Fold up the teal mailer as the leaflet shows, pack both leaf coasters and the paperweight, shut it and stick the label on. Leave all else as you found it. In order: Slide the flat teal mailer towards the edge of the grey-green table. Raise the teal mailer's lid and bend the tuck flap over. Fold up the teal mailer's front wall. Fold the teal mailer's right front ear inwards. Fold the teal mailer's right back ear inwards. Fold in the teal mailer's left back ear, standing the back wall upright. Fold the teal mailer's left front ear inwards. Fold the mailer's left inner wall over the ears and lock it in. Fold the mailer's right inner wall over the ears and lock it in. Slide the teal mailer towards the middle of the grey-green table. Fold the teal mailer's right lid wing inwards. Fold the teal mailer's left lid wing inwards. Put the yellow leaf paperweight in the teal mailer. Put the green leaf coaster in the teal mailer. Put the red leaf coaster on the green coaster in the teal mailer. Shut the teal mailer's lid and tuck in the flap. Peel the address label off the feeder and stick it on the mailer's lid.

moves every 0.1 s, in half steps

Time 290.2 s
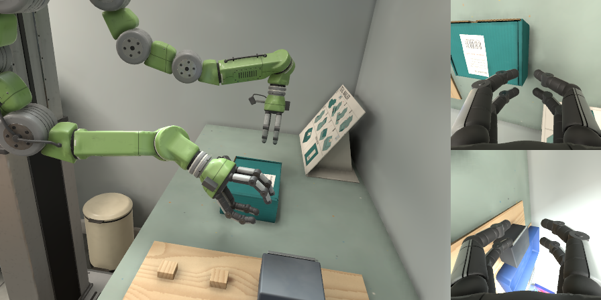C524 R527603410586543471540410487050t518467647i518533646m482533647r482467646e396570421 L546603513495597476519525595024t518520646i518480646m482481646r482521647e472548523

hold
hold
hold
hold
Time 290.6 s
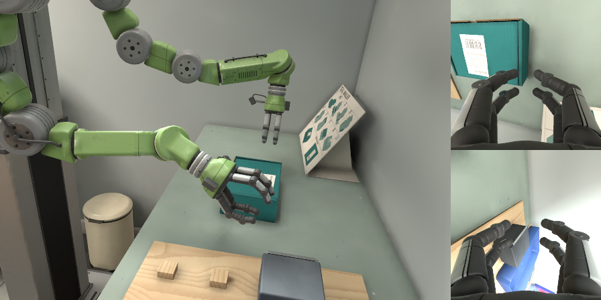C524 R527603410586543471541410487050t518467647i518533646m482533647r482467646e396570421 L546603513495597476519525595024t518520646i518480646m482481646r482521647e472548523

done
